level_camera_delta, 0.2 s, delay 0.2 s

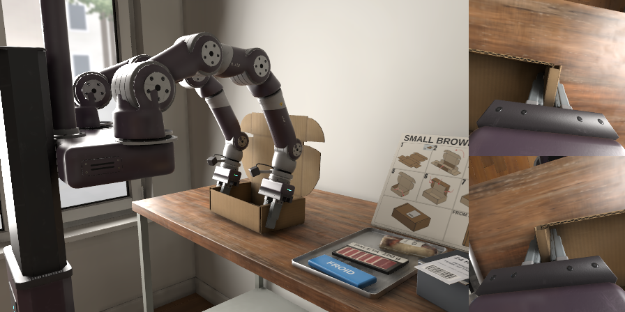R 84 378 1089, -30 93 -20, -57 -1 82, 16. L -64 379 1308, -31 93 -20, -57 -1 82, 16. Base. Camera 411, 0 16 99, 100 3 0

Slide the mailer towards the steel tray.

R500500500500500500484 L500500500500500500491 B514406522
